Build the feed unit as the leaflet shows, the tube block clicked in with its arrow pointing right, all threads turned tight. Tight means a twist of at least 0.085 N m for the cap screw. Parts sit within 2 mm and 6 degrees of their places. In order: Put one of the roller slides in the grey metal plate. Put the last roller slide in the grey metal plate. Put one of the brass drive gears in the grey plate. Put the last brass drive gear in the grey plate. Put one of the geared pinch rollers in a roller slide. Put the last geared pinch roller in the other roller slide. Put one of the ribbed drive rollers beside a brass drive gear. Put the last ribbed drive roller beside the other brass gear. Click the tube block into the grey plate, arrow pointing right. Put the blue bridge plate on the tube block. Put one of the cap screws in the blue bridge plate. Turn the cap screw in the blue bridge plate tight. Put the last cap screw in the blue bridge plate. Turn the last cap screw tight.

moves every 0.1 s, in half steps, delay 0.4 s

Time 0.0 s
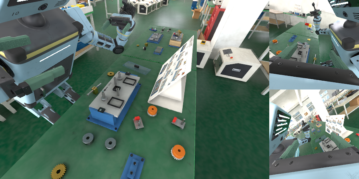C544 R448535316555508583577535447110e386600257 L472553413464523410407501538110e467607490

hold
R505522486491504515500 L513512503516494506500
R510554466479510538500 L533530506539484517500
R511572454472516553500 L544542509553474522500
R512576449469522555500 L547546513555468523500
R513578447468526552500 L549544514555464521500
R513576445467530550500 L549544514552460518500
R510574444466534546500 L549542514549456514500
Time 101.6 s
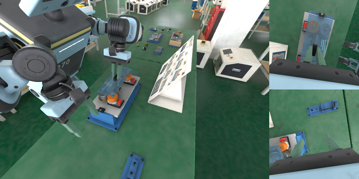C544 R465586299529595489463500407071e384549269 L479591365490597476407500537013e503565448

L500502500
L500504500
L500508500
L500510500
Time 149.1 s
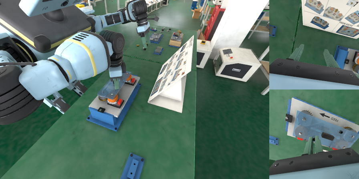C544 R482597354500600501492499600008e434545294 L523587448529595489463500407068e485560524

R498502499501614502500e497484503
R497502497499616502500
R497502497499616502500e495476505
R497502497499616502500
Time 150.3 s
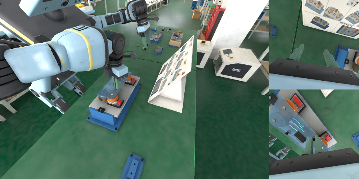C544 R482597355501600501556500417008e432533297 L524587448529595488463500407068e485560524

R493504498499614504500
R494504500499614502500
R494504500499616502500e494470518
R494504500501616502500
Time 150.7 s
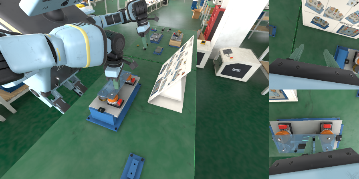C544 R482597354501600501472501404008e431529298 L524587448529595489463500407068e485560524

R494504500501606502500
R494504500499566504500
hold
R494504500501502502500
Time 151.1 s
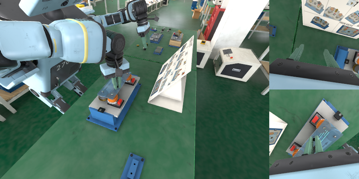C544 R482597354501600501408501460008e430522302 L523587448529595489463500407068e485560524

hold
hold
R494504500499498502510
R494504500499498502509
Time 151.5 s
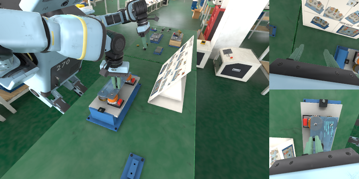C544 R482597354500600500401500511008e429518304 L523587448529595488463500407068e485560524

hold
R500500500
R500500500500492500500
R502498501500452500500e508530481
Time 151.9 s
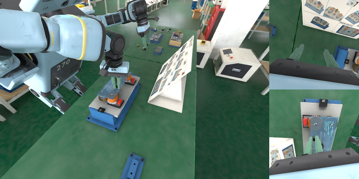C544 R482597354500600500401500511012e429518304 L523587448529595488463500407068e485560524

R502498501502408499500
R502500499502388499500
R502498499500386500500
R502498501500386500500e506522492
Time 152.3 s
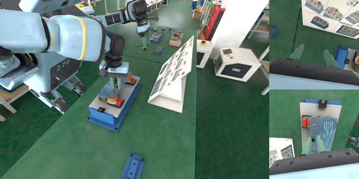C544 R481597354500600500400500508017e429519304 L523587448529595489463500407068e485560524

R502498501500384500500
R501498502500386500500
R500498500502388499500e504522491
R500500500502384499500
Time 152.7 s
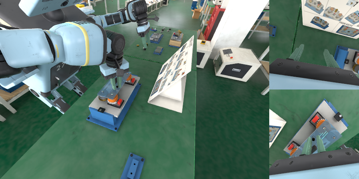C544 R482597354500600500423500437017e431527299 L523587448529595489463500407068e485560524

R500500500499384498500
R501500502499386498500e505520495
R500500500500386500500
R500500500500386500500e503516495
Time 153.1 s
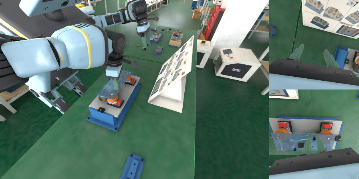C544 R482597354500600501499501400017e432532298 L523587448529595488463500407068e485560524

R502500499500384500500
R500500500500384500500
R500500500500388500500e503516497
R500500500500386500500
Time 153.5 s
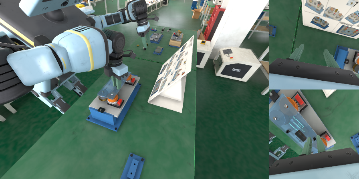C544 R482597355500600500576500435017e433537296 L523587448529595488463500407068e485560524

R500500500500384500500
R500500500500386500500e504512501
R500500500500386500500
R501500502500384500500
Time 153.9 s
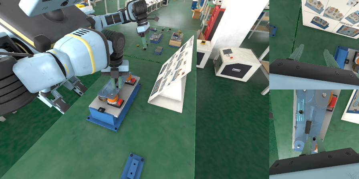C544 R482597354500600500599500516017e434541295 L523587448529595489463500407068e485560524

R500500500500386500500
R500500500500386500500e502508499
R500500500500394500500
R500498500499436498500
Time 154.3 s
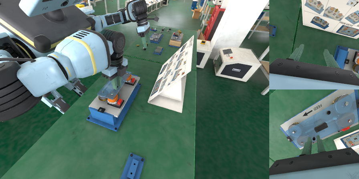C544 R482597354500600500550500586017e434544295 L523587448529595489463500407068e485560524

R500500500500478500483
hold
R500502500500500500500
hold
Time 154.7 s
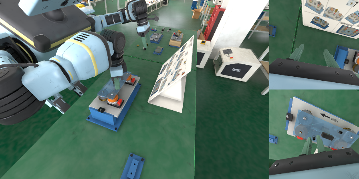C544 R482597354500600501468499595017e435547294 L523587448529595488463500407068e485560524

R500502500500508500500
R500502500500550500500
R500502500500592500500
R500502500500610500500e499484504
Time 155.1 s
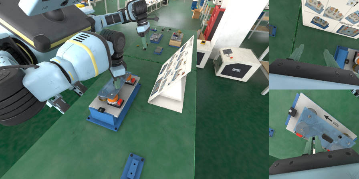C544 R482597354500600501459499591008e435548294 L523587448529595489463500407068e485560524

R500502500501614502500
R501502502501616502500
R501502502500614500500e497480503
R501502502500614500500
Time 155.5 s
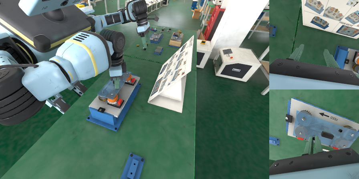C544 R482597354500600500494500600007e435547294 L523587448529595489463500407068e485560524

R501502502500614500500
R501502502500614500500
R501502502500614500500e497480505
R501502502500616500500
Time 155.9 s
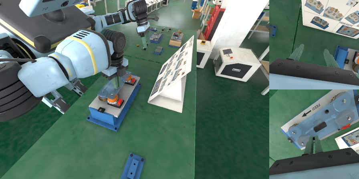C544 R482597354500600500572500569007e434543295 L523586448529595488463500407068e485560524

R501502502500616500500
R502502501500614500500e498480507
R502502501500614500500
R502502501500616500500
